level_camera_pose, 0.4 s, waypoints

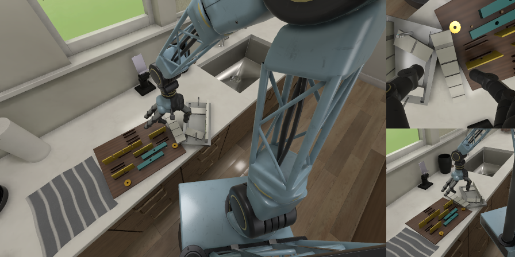R -95 616 459, -1 100 0, -99 -1 -13, 80, tips 0 -60 176, 30 125 157, 0 43 174, -30 125 157. Camera 1677, 0 83 56, 100 0 0
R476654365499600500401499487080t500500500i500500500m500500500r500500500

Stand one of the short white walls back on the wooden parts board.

R487656365500600500417500445058t500515493m500491486
